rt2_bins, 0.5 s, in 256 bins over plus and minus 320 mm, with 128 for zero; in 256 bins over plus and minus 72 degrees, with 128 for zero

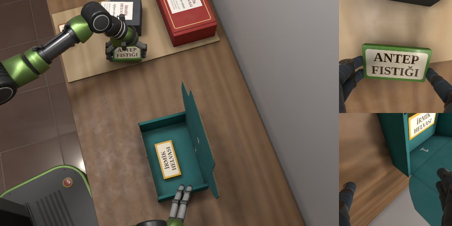R 531 -305 111, 60 36 -71, 27 74 61, 126, tips 0 -75 145, 12 74 147, -12 74 147. L 605 265 54, -2 0 -100, 90 -43 -2, 95, tips 0 56 146, 12 -56 147, -12 -56 146. Base. Camera 433 -381 1208, 16 31 -94, 89 -46 0

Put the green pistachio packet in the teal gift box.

0 128 128 128 128 128 128 0 128 128 128 128 128 128 128 128 128 114 78 144 123 131 62 94 128 128 128 128 128 128 128 128 128 128 128 128
